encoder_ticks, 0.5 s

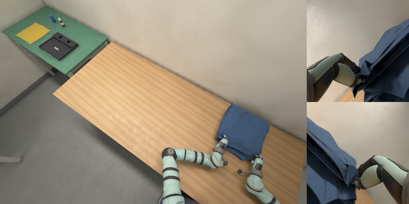R joints 63 41 -67 102 5 -83 116, 636 -91 75, 70 1 -72, 72 1 70, 0, tips 12 30 104, 18 40 105, 4 42 106. L joints 59 45 -63 105 3 -82 114, 632 125 76, 70 1 -72, -72 -1 -70, 2, tips 13 -29 104, 18 -43 106, 3 -43 106. Torso joints 190. Base. Camera 203 443 1048, 36 23 -90, 55 -84 1
2768,2518,1283,3210,2102,1100,3367,0,12,30,104,18,40,105,4,42,106,2719,2563,1329,3246,2087,1119,3343,2,13,-29,104,18,-43,106,3,-43,106,190,0,0,2048

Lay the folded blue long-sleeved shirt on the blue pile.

2768,2518,1283,3208,2102,1101,3366,46,13,7,104,18,66,105,4,66,105,2720,2562,1328,3244,2089,1121,3342,48,13,-4,103,18,-67,105,3,-66,105,189,0,0,2048
